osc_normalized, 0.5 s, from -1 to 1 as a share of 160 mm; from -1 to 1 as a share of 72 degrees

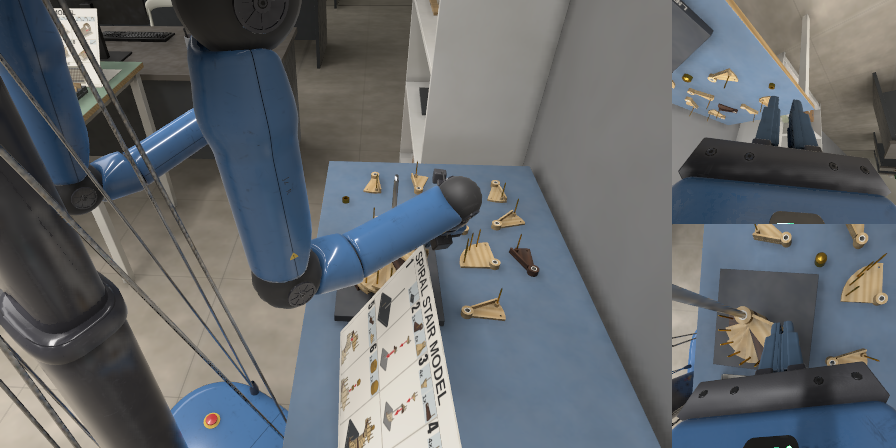R 467 -263 898, 35 37 -86, 73 -69 0, 3. L 464 148 933, 52 -10 -85, 18 98 0, 16. Base. Camera -225 -547 1544, 62 46 -64, 59 -81 -2

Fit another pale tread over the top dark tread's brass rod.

[0.000, 0.000, -0.018, 0.000, 0.000, 0.000, 0.66, 0.000, 0.000, 0.000, 0.000, 0.000, 0.000, 0.66, 0.000, 0.000, 0.000]
